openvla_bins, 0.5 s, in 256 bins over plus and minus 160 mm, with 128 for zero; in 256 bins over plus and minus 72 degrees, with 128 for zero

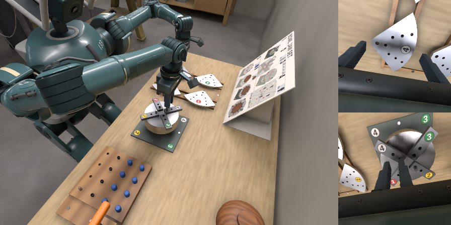R -1 -38 691, -6 67 74, -41 66 -63, 16. L 57 -246 974, -4 66 75, -40 68 -62, 110. Base. Camera 617, 5 -67 -75

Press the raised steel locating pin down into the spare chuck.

126 140 141 128 128 128 38 128 128 128 128 128 128 255 128 128 128
